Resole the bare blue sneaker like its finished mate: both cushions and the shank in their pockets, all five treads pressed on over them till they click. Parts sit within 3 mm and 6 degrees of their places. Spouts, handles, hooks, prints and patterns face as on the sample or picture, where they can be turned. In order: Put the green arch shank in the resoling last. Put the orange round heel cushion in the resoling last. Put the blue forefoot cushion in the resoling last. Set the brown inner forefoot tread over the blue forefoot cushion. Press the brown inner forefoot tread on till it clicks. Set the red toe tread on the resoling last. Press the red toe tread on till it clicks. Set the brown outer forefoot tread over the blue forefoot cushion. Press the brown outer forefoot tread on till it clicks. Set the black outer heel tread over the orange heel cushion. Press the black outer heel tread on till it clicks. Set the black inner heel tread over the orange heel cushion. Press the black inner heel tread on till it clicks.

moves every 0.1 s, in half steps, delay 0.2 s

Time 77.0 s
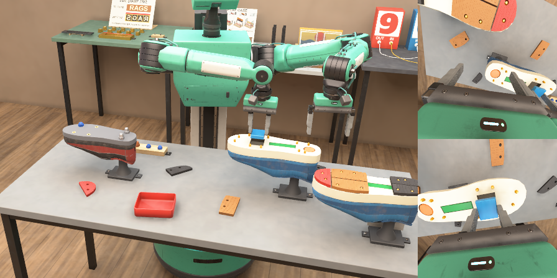C527 R546676599500600500402500522045e455615620 L597662569500600500400500507110e637614654

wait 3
R498498502
hold
hold
R496506499
R496514497e506504499
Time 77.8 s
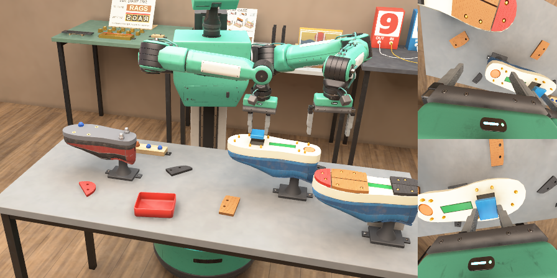C527 R546676599500600500403500522045e454615620 L597662569500600500400500507110e637614654

R496518499e506504499
R498516502e507510497
R498516502
R498514502
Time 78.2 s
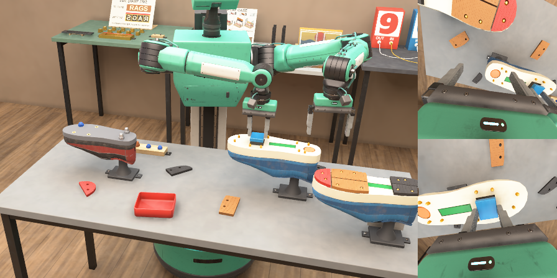C527 R545680598500600500403500522045e455616620 L597662569500600500400500507110e637614654

R498510502
R498510502
R497508504
R497506504
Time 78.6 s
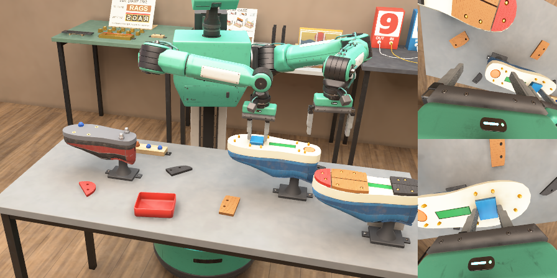C527 R545683598500600500403500522045e455617619 L597662569500600500400500507110e637614654

hold
hold
hold
R498498502500500502510
R498498502500500502509
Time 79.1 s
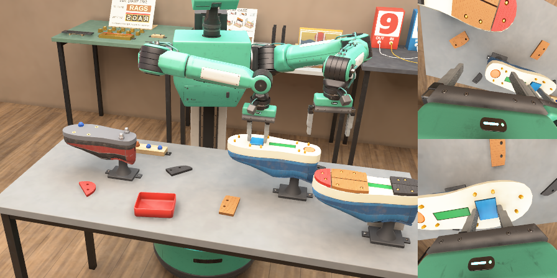C527 R545684598500600500403500522045e455618619 L597662569500600500400500507110e637614654

R498498502500500500500
hold
hold
hold
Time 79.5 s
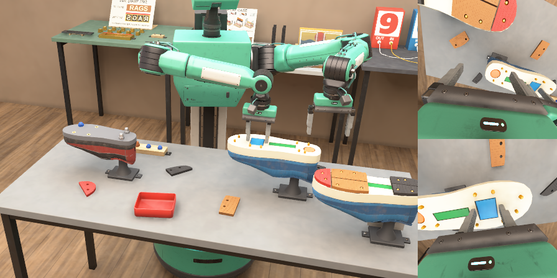C527 R545684598500600500403500522054e455618619 L597662569500600500400500507110e637614654

R498486502500502500500
R498470502500504500500
R498448502500514500500
R496432499500528500500
R489412492498548500500
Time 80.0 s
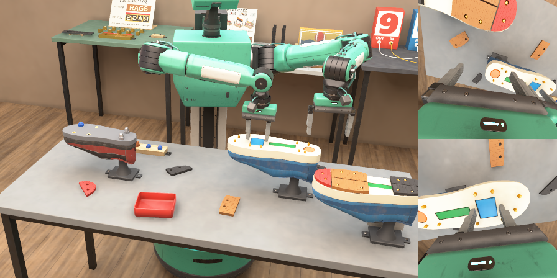C527 R545680598500600500403499525054e455615620 L597662569500600500400500507110e637614654

R483402483498564498521
R475408471500572498500
R467428461500572500500e497462518
R460452452500574500500
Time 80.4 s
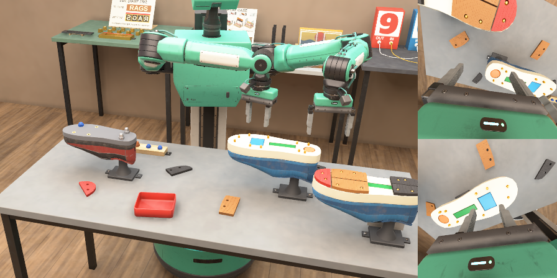C527 R543661595500600500420500560071e454605624 L597662569500600500400500507110e637614654

R455472447500574500500
R453494445500572500500
R455512445498572500500
R459528450498574500500
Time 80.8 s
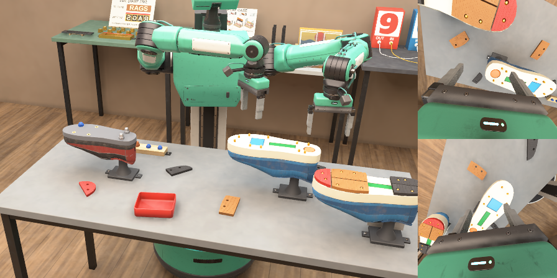C527 R535652584500600501463499593075e451601626 L597662569500600500400500507110e637614654

R461538456498572500500
R468548466498572500500e498514491
R473554471498572500500e501516492
R480558478498572500500e502520490
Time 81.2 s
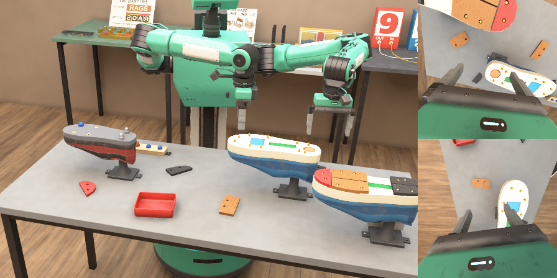C527 R527659573500600500517500599075e448603624 L597662569500600500400500507110e637614654

R483564483500572500500e504526489
R484568487500574500500e506524489
R488572490498574500500
R489572492498574500500
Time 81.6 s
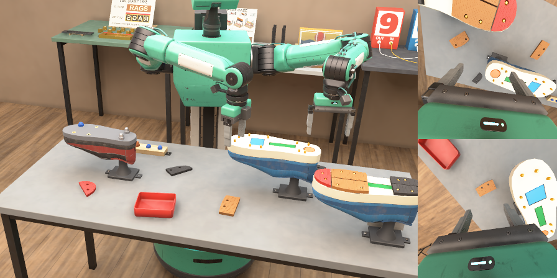C527 R523673568500600501565500576075e448607622 L597662569500600500400500507110e637614654

R491576494498572500500
R494582497498572498500
R496588499498574498500
R496600501500574500500e524540490
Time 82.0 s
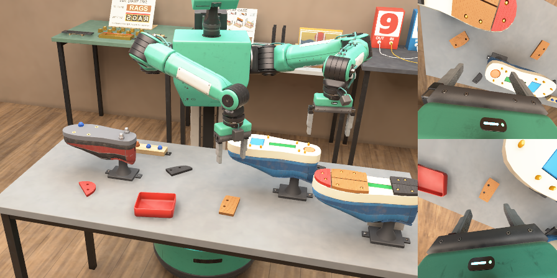C527 R521689565500600500595500530075e449612620 L597662569500600500400500507110e637614654

R496604501500568500500e523554486
R498592502498548500500e507566483
R498570502498528500500
R497546504
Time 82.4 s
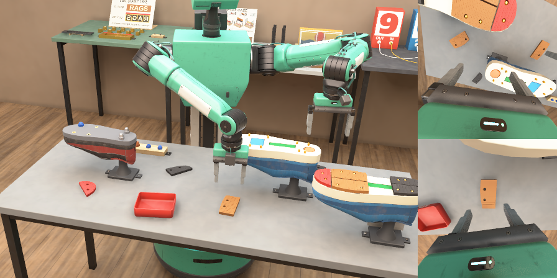C527 R521711565500600501598500479075e452623618 L597662569500600500400500507110e637614654

R497526504
R498512502
R498504502
R500502502
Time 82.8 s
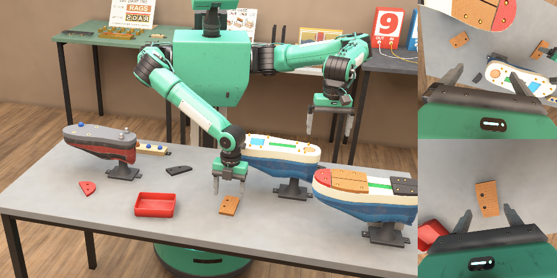C527 R521721565500600500596500472075e452627617 L597662569500600500400500507110e637614654

hold
R498498502
hold
hold
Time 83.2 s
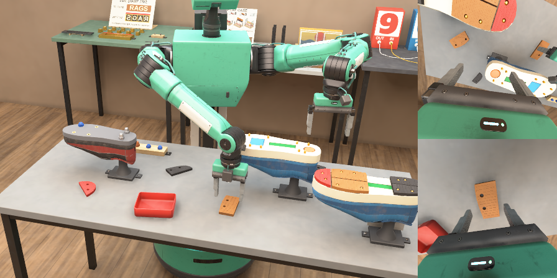C527 R521721565500600500596500472075e452628616 L597662569500600500400500507110e637614654

hold
R501508506
R504518511
R504526511
R503528507
R499526504
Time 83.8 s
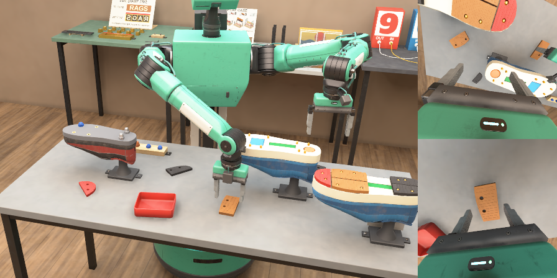C527 R522725566500600500596500472075e453629616 L597662569500600500400500507110e637614654

R499520504e501530496
R500510502e499528496
R498502502e494522497
hold
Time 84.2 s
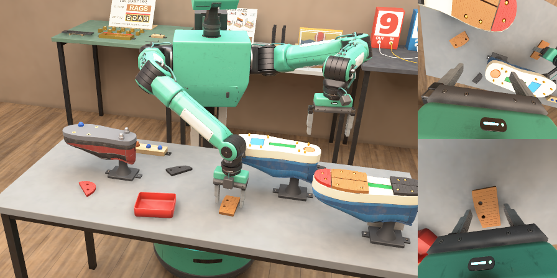C527 R522730567500600500596500472075e453634616 L597662569500600500400500507110e637614654

hold
hold
R498498502500500500476
hold
hold
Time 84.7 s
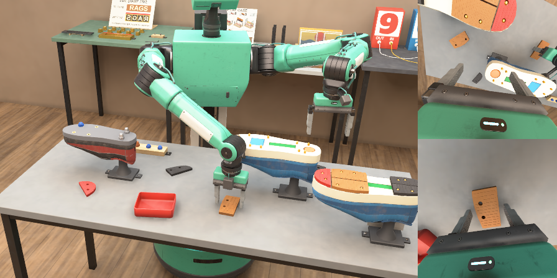C527 R522730567500600500596500472075e452635615 L597662569500600500400500507110e637614654

R500498502
hold
R500498502500500500497
hold
hold
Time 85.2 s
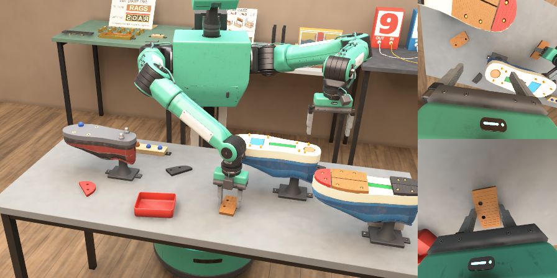C527 R522730567499600500596501472053e453635615 L597662569500600500400500507110e637614654

R498486502500500498494
R498472502500498498500
R498452502500488500500
R497436504500474500500
R498416502500454500500
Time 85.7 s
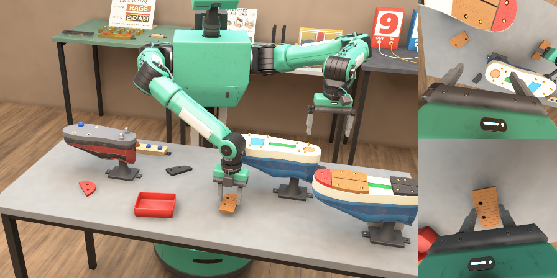C527 R522725567500600500597500476053e451632616 L597662569500600500400500507110e637614654

R498408502500438500500
R500410502500432500500
R499416504500430500500
R501422504500430500500
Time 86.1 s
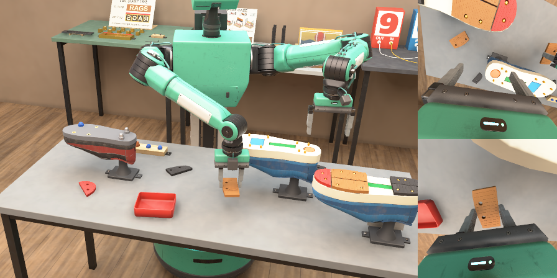C527 R522706567500600500599500517053e447624617 L597662569500600500400500507110e637614654

R501424504500430500500
R503424507500430502500
R506422511500430502500
R510420514502430500500
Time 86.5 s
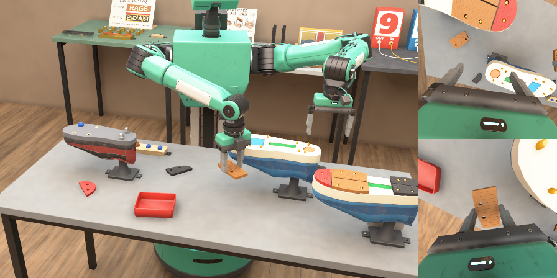C527 R522690567500600500576500564053e445618618 L597662569500600500400500507110e637614654

R515416519502432500500e512472510
R530414534500436500500
R547422553500446500500
R566454573500468500500
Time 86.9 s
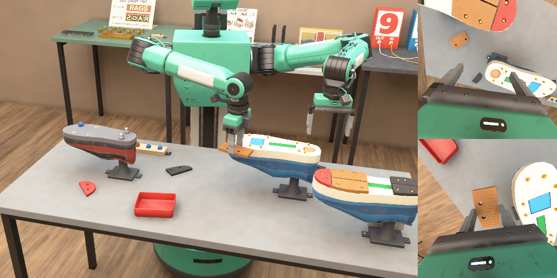C527 R527672571500600500536500593053e447611621 L597662569500600500400500507110e637614654

R574494583
R564524571
R543536551
R520538526500500498500
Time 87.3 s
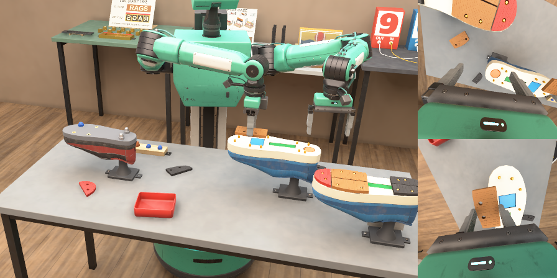C527 R541669587499600500522501598053e455608623 L597662569500600500400500507110e637614654

R504532511
R499520504
R497510504
hold
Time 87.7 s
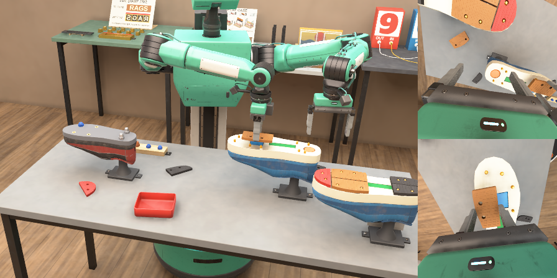C527 R544676590500600500522500597053e457611622 L597662569500600500400500507110e637614654

R498500502
hold
hold
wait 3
R497500504
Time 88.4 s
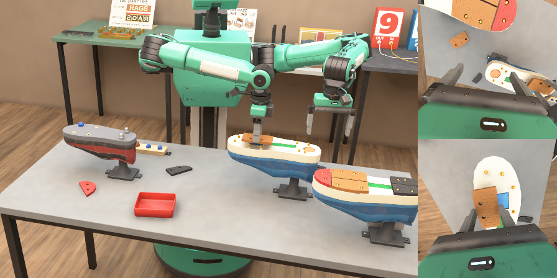C527 R544677590500600500522500597053e457611622 L597662569500600500400500507110e637614654

R497504506
R497506504
R497506504
R497506504
R498508502
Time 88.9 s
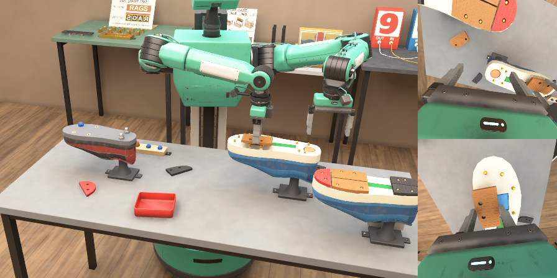C527 R544678591500600500522500597053e456612622 L597662569500600500400500507110e637614654

R498506502
R498506502
R498504502
R498504502500500500504
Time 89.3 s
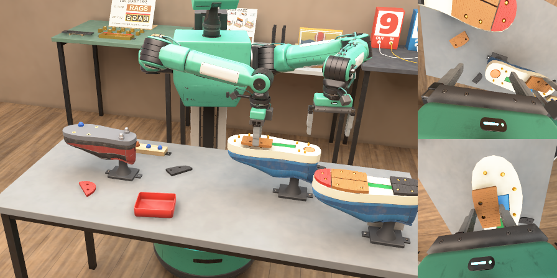C527 R544680591500600500522500598054e456613621 L597662569500600500400500507110e637614654

hold
hold
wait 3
R497498504500500500510
R497498504500500500509
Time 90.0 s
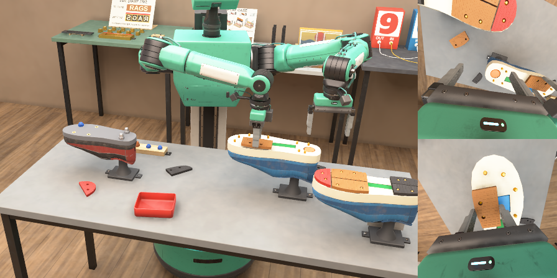C527 R544681591500600500522500598054e457613621 L597662569500600500400500507110e637614654

hold
hold
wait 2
R498488502
R498480502500500500460
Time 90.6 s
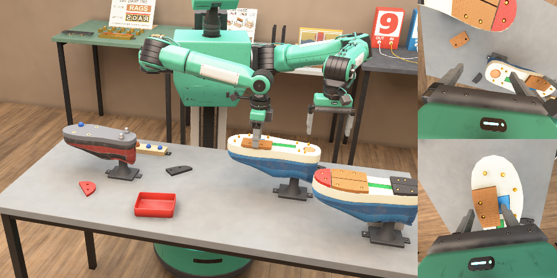C527 R544681591500600500522500598063e456613621 L597662569500600500400500507110e637614654

R500482502500500500460
R499490504500500500460
R497496504500500500475
R497500504
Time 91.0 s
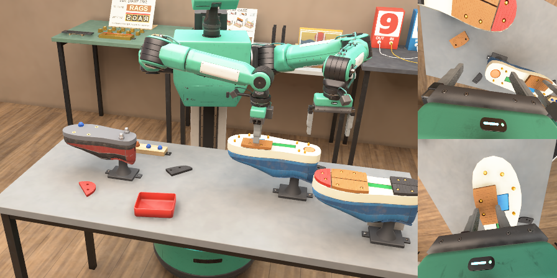C527 R544678591500600500522500597020e457612621 L597662569500600500400500507110e637614654

R498504502
R498508502e508504499
R498510502
R499510504
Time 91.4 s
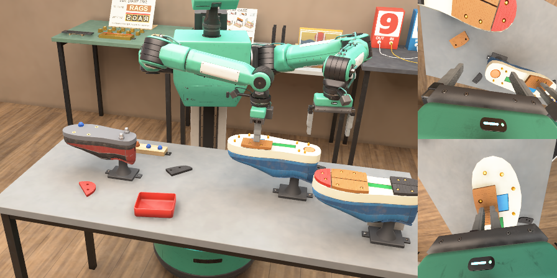C527 R544680591500600500522500597013e457612622 L597662569500600500400500507110e637614654

R497512504
R497516504
R498522502
R498530502500500500500
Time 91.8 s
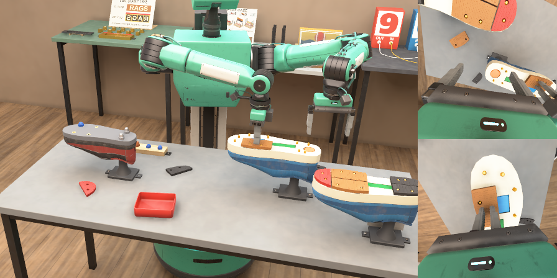C527 R544681591500600500522500597013e457613621 L597662569500600500400500507110e637614654

R498536502
R498540502
R496542501
hold
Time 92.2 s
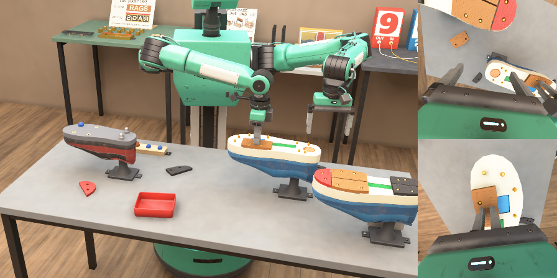C527 R544682591501600500522500597013e457613621 L597662570500600500400500507110e637614654

hold
hold
R498546502
R498548502
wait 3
